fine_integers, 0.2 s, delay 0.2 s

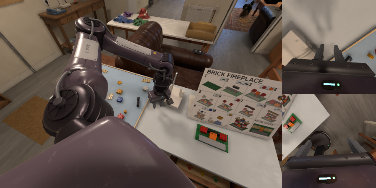R 472 -303 353, 3 -1 -100, -9 -100 1, 110. L 401 314 69, 0 -1 -100, -95 30 -1, 30. Base. Head 54 50. Camera 101 63 636, 37 51 -77, 81 -59 0
47150,-30277,35304,31250,-1457,483,11000,40085,31435,6908,18557,-25342,137,3047,0,0,0,9411,8811

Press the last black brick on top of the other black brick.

47135,-30248,35272,31241,-1456,490,11000,35708,40230,6740,14841,-27680,52,3047,23,-3,-2,9400,8805
